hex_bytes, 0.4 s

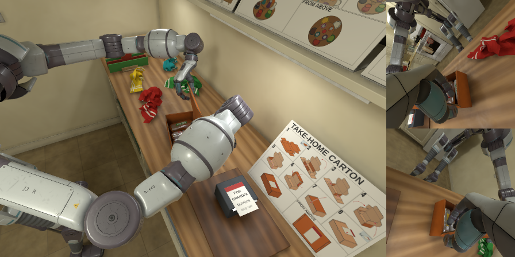R 63 643 595, 16 91 38, -97 8 23, 25, tips 22 36 153, 30 81 154, 6 81 154. L -13 643 899, 33 91 -26, 75 -9 66, 23, tips 21 -36 153, 30 -80 154, 6 -79 155. Base. Camera 1659, 1 70 71, 100 -2 0

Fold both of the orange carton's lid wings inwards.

80D83280182181F833E1080382C8007FF7B48018007B08018157CB7FC7F082F7C7E7F8037BA801800843801800853801800800800
